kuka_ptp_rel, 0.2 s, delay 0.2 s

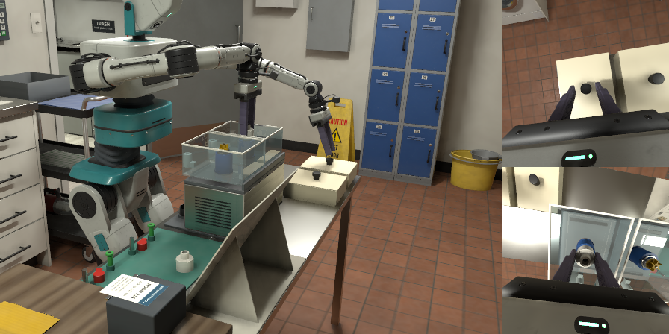R joints 101 -1 -92 78 102 -90 79, 435 71 266, 0 0 -100, -2 -100 0, 45. L joints 88 51 -110 55 101 -52 1, 635 481 118, 34 -1 -94, -2 -100 0, 50. Torso joints 362. Base. Camera 1041 -1440 687, -34 88 -32, 93 37 3

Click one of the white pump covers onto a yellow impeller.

R: GRIP(58.6)
